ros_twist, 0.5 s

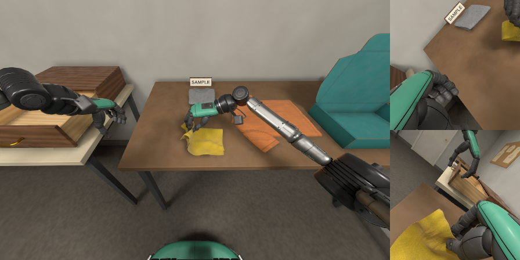R 536 14 77, 1 38 -93, 1 93 38, 0, tips 15 38 125, 19 52 126, 4 50 126, -13 47 122, -28 49 109. L 484 274 138, 1 1 -100, -97 26 -1, 52, tips 15 -14 124, 21 -81 125, 3 -81 125, -12 -81 121, -27 -83 109. Base. Head 0 36. Camera 163 0 452, 70 0 -71, 0 -100 0

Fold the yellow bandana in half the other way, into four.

right_twist: {linear: {x: 0.002, y: -0.042, z: -0.008}, angular: {x: 0.24, y: -0.01, z: 0.00}}
right_gripper: {position: 0.000}
right_thumb: {thumb_x: 0.000, thumb_y: 0.000, thumb_z: 0.000}
right_index: {index_x: 0.000, index_y: 0.000, index_z: 0.000}
right_middle: {middle_x: 0.000, middle_y: 0.000, middle_z: 0.000}
right_ring: {ring_x: 0.000, ring_y: 0.000, ring_z: 0.000}
right_little: {little_x: 0.000, little_y: 0.000, little_z: 0.000}
left_twist: {linear: {x: 0.000, y: 0.000, z: 0.000}, angular: {x: 0.00, y: 0.00, z: 0.00}}
left_gripper: {position: 0.053}
left_thumb: {thumb_x: 0.000, thumb_y: 0.000, thumb_z: 0.000}
left_index: {index_x: 0.000, index_y: 0.000, index_z: 0.000}
left_middle: {middle_x: 0.000, middle_y: 0.000, middle_z: 0.000}
left_ring: {ring_x: 0.000, ring_y: 0.000, ring_z: 0.000}
left_little: {little_x: 0.000, little_y: 0.000, little_z: 0.000}
cmd_vel: {linear: {x: 0.000, y: 0.000}, angular: {z: 0.000}}
head: {pan: 0.00, tilt: 0.00}
